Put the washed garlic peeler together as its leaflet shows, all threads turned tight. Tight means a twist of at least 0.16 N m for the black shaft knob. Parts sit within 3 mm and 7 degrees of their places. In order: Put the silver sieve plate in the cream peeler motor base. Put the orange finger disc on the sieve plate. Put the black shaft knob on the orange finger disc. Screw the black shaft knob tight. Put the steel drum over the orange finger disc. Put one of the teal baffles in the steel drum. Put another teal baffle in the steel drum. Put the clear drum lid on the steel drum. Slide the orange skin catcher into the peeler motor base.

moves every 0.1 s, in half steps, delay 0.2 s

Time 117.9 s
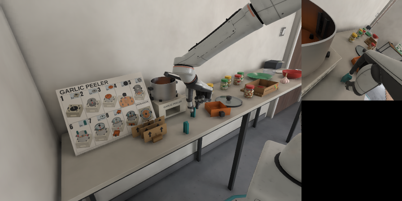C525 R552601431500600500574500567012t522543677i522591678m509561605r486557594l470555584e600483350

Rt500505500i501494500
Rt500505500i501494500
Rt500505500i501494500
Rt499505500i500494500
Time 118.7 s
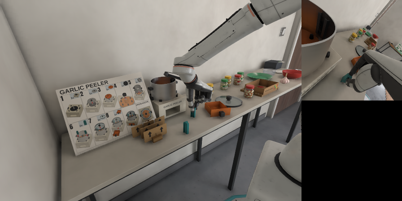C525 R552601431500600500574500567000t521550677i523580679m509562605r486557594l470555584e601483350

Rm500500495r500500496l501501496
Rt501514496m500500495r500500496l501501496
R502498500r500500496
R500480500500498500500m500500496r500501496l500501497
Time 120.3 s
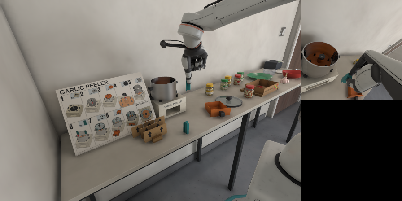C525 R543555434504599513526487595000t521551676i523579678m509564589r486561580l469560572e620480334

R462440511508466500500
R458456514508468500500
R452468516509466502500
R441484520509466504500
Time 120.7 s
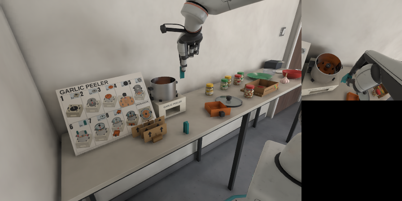C525 R536543437502598518504482598000t521551676i523579678m509564589r486561580l469560572e623480333

R428496525509466504500
R422506527507466504500
R424510526507466504500
R428516525510466506500
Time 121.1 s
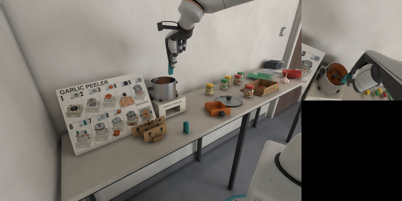C525 R521540442496597524479476595000t521551676i523579678m509564589r486561580l469560572e620480335

R436522524508468506500
R455528517506476507500
R474530512503486505500
R489522505501494506500
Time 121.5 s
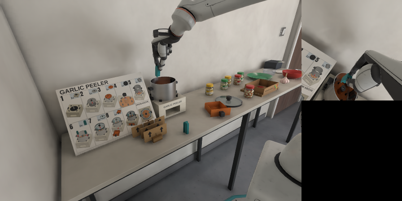C525 R505544447488596527456471585000t521551676i523579678m509564589r486561580l469560572e612481341

R498510500501498504500
hold
hold
R502510500499504506500
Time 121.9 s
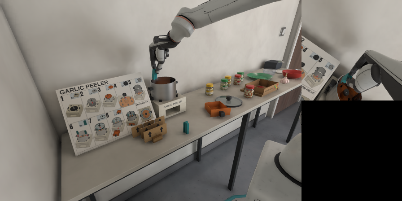C525 R503547448486595527454469583000t521551676i523579678m509564589r486561580l469560572e612481341

R502518500500506508500
R502518500500506508500
R502514500499504506500
R501514498499502504500
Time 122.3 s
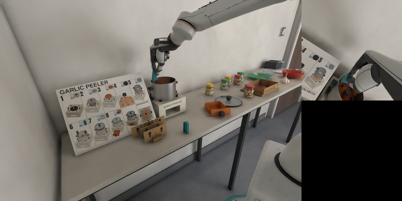C525 R503550448483594528458467584000t521551676i523579678m509564589r486561580l469560572e612481341

R500514498
R500512498
R500508500
R503504497
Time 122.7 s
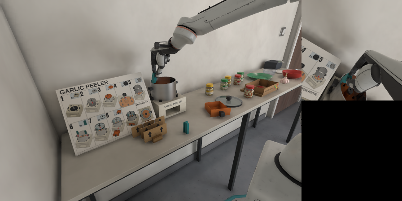C525 R502553448480594527460467585000t521551676i523579678m509564589r486561580l469560572e612481341

R505500495500500498500
R500498502490502494500
R495498514481502490500
R492502518476500487500
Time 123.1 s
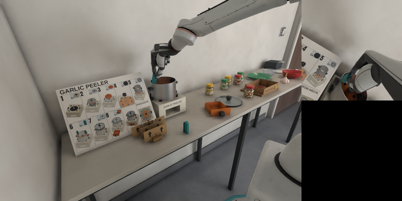C525 R503554447482595527460468586000t521551676i523579678m509564589r486561580l469560572e612481341

R492504518474498488500
R494504516477498489500
R493504514481500490500
R498500509490500494500
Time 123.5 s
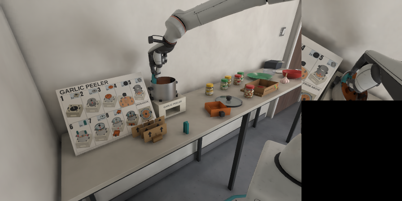C525 R501555450491599507457490590000t521551676i523579678m509564589r486561580l469560572e602483350

R500498502
hold
hold
hold
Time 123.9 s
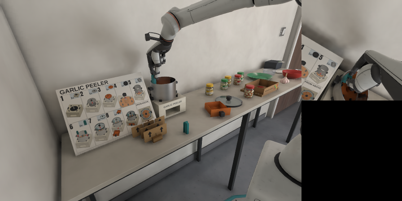C525 R500556451494600503457495590000t521551676i523579678m509564589r486561580l469560572e600484353

hold
R502516501500500500500
R500534502498500499500
R500542502
R500536502498500499500
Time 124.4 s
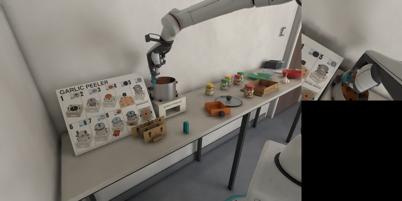C525 R500558452494600503457495590000t521551676i523579678m509564589r486561580l469560572e600484353

R502520501
hold
hold
hold
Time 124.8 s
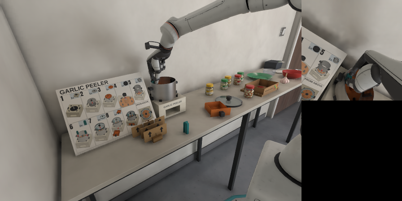C525 R500565452496600501457497590000t521551676i523579678m509564589r486561580l469560572e598485355

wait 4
R501496498
hold
hold
hold
Rt501507498i501493498
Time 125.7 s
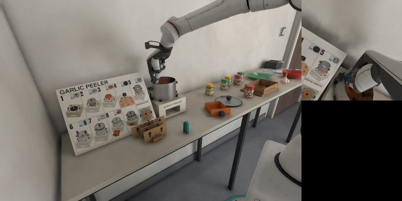C525 R500564452496600501457497590000t521551676i523579678m509564589r486561580l469560572e598485355

R504496499t501500500i500499500
Rt500499500i500501500
Rt500498500i500501500
R502498500t500498500i500502500
Rt500498500i500503500
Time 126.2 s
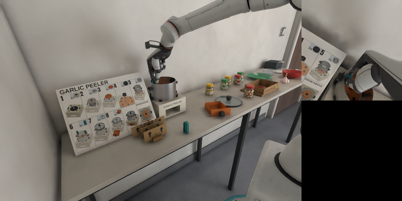C525 R500564452495600501457497590002t521549677i523581679m509564589r486561580l469560572e598485355

Rt500493500i499510500m500498504r500499502l501498504
R502494500t500488500i498514500m500499505r500497509l500499505
R501476498t500487500i499515500m500498510r500499507l501497508
R504454493500498500500t500492500m499500507r500499504l500499505
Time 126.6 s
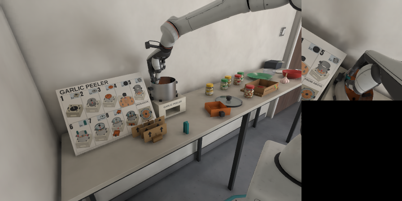C525 R500564452496600501457497590009t521544677i522587678m509563592r486560581l469558574e598485355

R507444476500486500500r500500503l500500504
R509452459500470498500m500500503l501500502
R515470449500456498500m500500503r500500503l501500502
R520490448500446498500m500500503r500500503l501500502
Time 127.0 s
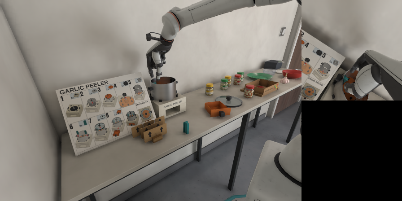C525 R501555448496600501451497587025t521534677i522599678m509562600r486558589l469557581e600484353

R530512444498444499500m500500503r500500503l500499502
R537528438498444500500m500500503r500499502
R544542436498448500500r500499502l501499501
R550552433500450498500l501499501
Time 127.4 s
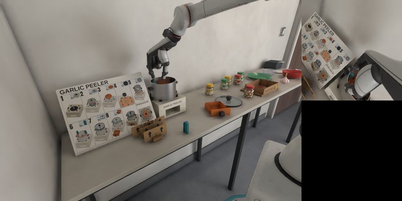C525 R506555436498600500421498561026t521534677i522600679m509562604r486558592l469556583e607482347

R550556435500450498500
R549556439498446499500
R550558441498442499500
R551562438498440499500
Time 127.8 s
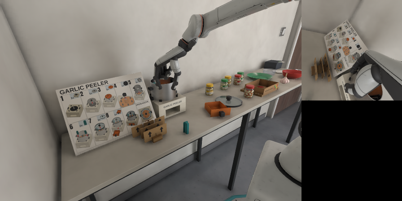C525 R515565422498600501404498527026t521534677i522600679m509562605r486557594l470555585e614480341

R553562436499440496500
R551560436499440496500
R541556449497450497500
R526550469496470499500
